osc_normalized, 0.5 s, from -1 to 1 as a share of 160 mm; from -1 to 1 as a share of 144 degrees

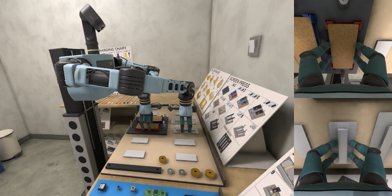R 543 -54 28, 0 0 -100, 0 100 0, 29, tips 19 -23 131, 19 23 131, -19 23 131, -19 -22 131. L 332 -50 36, 0 0 -100, 0 -100 0, 56, tips 19 36 131, 19 -36 131, -19 -36 131, -19 36 131. Base. Camera 494 -720 410, -21 93 -29, 98 19 -9

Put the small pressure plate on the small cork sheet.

[0.001, 0.002, -0.008, 0.000, 0.000, 0.000, 0.67, 0.000, 0.032, 0.001, 0.000, -0.028, 0.006, 0.000, -0.027, 0.002, 0.000, 0.019, 0.003, -0.001, 0.001, 0.016, 0.000, 0.000, 0.000, -0.01, 0.000, 0.034, 0.000, 0.000, -0.054, 0.005, 0.000, -0.053, 0.006, 0.000, 0.053, 0.008, 0.000, 0.000, 0.000]
